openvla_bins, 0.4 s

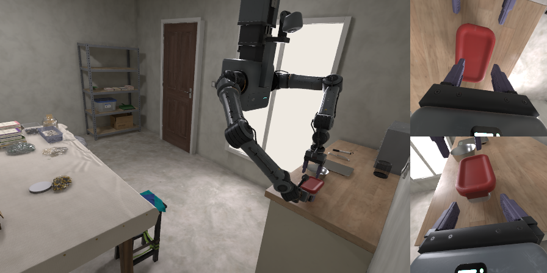R 503 295 1163, 60 22 77, 71 29 -64, 94. L 572 198 1221, -9 94 33, -72 -29 63, 61. Base. Camera 814, 8 -94 -34

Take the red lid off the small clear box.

132 132 134 128 130 129 255 110 148 148 129 132 126 93 128 128 128
